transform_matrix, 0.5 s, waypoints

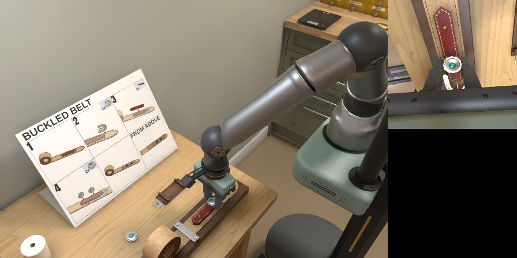R 225 489 58, 0 0 -100, 100 -10 0, 29. Camera -111 954 818, 50 -57 -66, -75 -66 0
matrix: 0.099 0.995 0.000 0.225 0.995 -0.099 0.004 0.489 0.004 -0.001 -1.000 0.058; gripper: 0.029

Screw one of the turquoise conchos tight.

matrix: 0.043 0.999 -0.001 0.225 0.999 -0.043 0.004 0.489 0.004 -0.001 -1.000 0.058; gripper: 0.039
